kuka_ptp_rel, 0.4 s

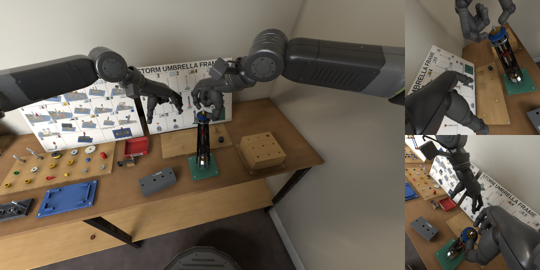R joints 111 34 -97 105 93 -50 39, 471 7 282, -13 21 -97, 77 64 3, 18, tips 17 24 107, 17 70 107, 7 44 74, -10 40 66, -22 39 60. L joints 106 46 -100 94 104 -51 -10, 538 139 222, 0 -1 -100, -57 82 -1, 96, tips 15 11 123, 23 -103 125, 6 -105 125, -10 -40 66, -22 -39 59. Torso joints 256. Base. Head 1 44. Camera 111 2 594, 67 1 -74, 2 -100 0

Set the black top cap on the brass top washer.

R: PTP_REL {A1 0.45, A2 0.01, A3 0.61, A4 -0.38, A5 0.90, A6 -0.76, A7 -0.50}
R: GRIP(19.3)
R: SET_thumb({thumb_x -0.4, thumb_y -2.1, thumb_z -0.1})
R: SET_index({index_x 0.0, index_y 2.4, index_z -0.4})
L: PTP_REL {A1 -1.04, A2 -1.80, A3 -0.06, A4 -1.81, A5 -0.37, A6 0.75, A7 -0.12}
L: GRIP(76.4)
L: SET_thumb({thumb_x 0.1, thumb_y -17.3, thumb_z 1.4})
L: SET_index({index_x -0.4, index_y 14.0, index_z 1.5})
L: SET_middle({middle_x -0.2, middle_y 12.9, middle_z 0.3})
